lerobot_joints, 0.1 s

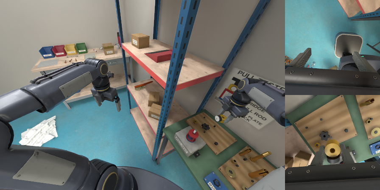R joints -3 28 -8 73 -17 78 66, 527 -306 190, 0 -1 -100, -93 -38 0, 40. L joints 0 -7 -1 101 -20 86 0, 331 315 267, 0 0 -100, 0 -100 0, 110. Torso joints 505. Base. Camera 52 28 667, 71 24 -66, 33 -95 0
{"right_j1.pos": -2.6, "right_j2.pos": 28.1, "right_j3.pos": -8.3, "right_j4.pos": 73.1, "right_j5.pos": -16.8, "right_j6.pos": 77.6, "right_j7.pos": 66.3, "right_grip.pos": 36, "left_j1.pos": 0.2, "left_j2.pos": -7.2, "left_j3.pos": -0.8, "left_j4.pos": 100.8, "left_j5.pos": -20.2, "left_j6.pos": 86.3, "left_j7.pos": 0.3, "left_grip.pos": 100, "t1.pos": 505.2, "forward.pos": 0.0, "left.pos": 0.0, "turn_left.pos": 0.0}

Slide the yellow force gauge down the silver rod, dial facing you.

{"right_j1.pos": -7.2, "right_j2.pos": 22.7, "right_j3.pos": -6.4, "right_j4.pos": 81.4, "right_j5.pos": -18.2, "right_j6.pos": 76.9, "right_j7.pos": 67.1, "right_grip.pos": 28, "left_j1.pos": 0.2, "left_j2.pos": -7.2, "left_j3.pos": -0.8, "left_j4.pos": 100.8, "left_j5.pos": -20.2, "left_j6.pos": 86.3, "left_j7.pos": 0.3, "left_grip.pos": 100, "t1.pos": 505.3, "forward.pos": -0.1, "left.pos": 0.0, "turn_left.pos": 0.0}
